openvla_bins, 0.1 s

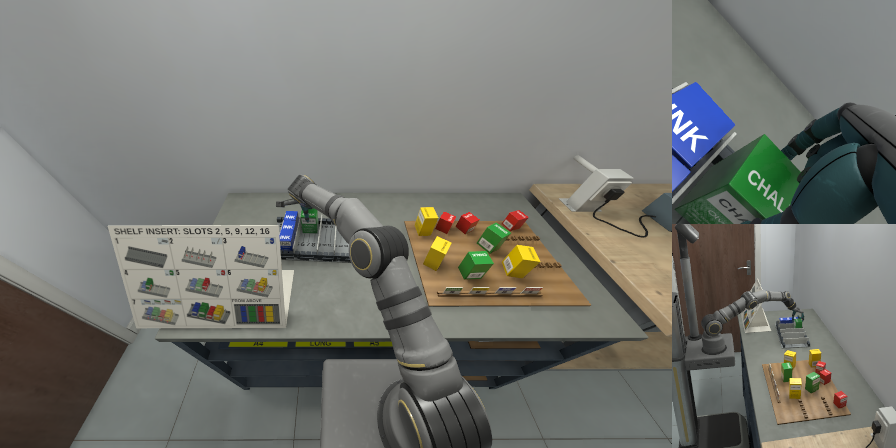R -100 -40 857, 2 70 71, 3 -71 70, 36, tips 13 6 104, 13 73 105, 5 37 62. Base. Head 0 46. Camera 682, 0 -70 -72

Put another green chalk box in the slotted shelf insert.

128 119 119 128 128 128 130 128 124 128 128 132 128 128 128 128 128 128 128 128 128
